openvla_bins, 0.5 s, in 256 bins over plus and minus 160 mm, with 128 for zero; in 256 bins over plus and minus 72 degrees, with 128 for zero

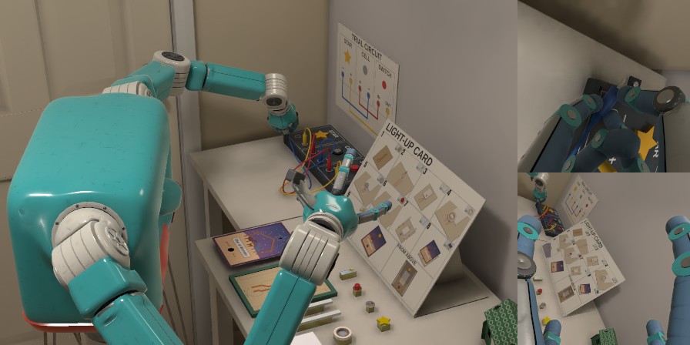R 136 36 1400, 30 -38 88, 94 24 -22, 126, tips 0 -73 123, 72 0 123, 0 72 123, -72 0 123. L 80 -122 2437, 19 43 88, -8 -89 45, 0, tips 0 25 123, 10 0 127, 0 17 79, -9 0 126. Base. Camera 1159, -2 -87 -50

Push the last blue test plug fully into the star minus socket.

128 128 128 128 128 128 255 128 128 128 128 128 128 128 128 128 128 128 128 132 136 132 125 124 126 0 128 128 128 128 128 128 128 128 128 128 128 128 128 128 128
